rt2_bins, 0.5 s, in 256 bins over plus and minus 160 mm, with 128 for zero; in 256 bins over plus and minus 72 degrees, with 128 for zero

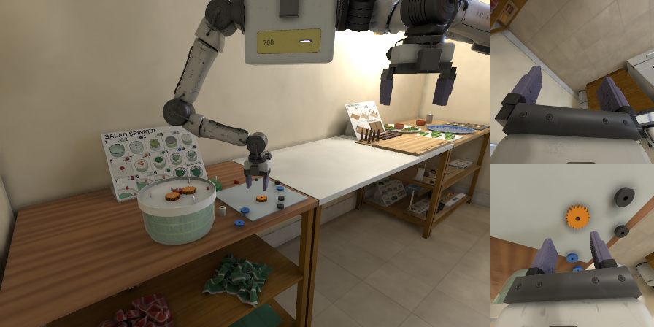R 105 -101 80, 1 0 -100, 15 99 0, 57. L 444 270 445, 0 0 -100, 0 100 0, 94. Base. Camera 1057 28 498, -93 -17 -32, -18 98 -1

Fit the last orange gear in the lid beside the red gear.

0 115 140 117 128 128 129 101 128 128 128 128 128 128 0 128 128 128
